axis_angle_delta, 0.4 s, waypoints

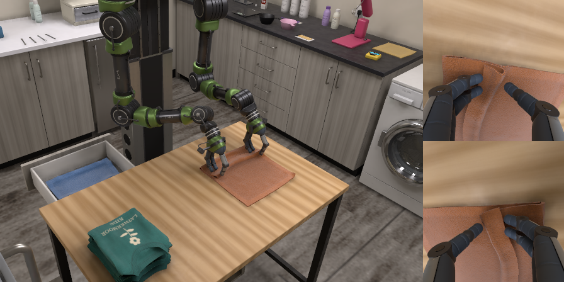R 473 -48 854, 17 0 -98, -98 2 -17, 34, tips 0 -26 145, 12 25 147, -12 25 147. L 474 180 854, 17 0 -98, 98 12 17, 35, tips 0 26 145, 12 -26 146, -12 -25 147. Base. Camera 1386 -947 1851, -61 57 -56, 66 75 5

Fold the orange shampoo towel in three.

right position: 7.7 0.0 0.0; rotation: 0.40 -0.90 -0.17 0.1; gripper: 3.4; thumb: 0.0 -0.1 0.0; index: 0.0 0.1 0.0; middle: 0.0 0.0 0.0
left position: 7.7 0.1 0.1; rotation: 0.14 -0.95 0.27 0.1; gripper: 3.4; thumb: 0.0 0.0 0.0; index: 0.0 0.0 0.0; middle: 0.0 0.0 -0.1
base: 0.0 0.0 0.0
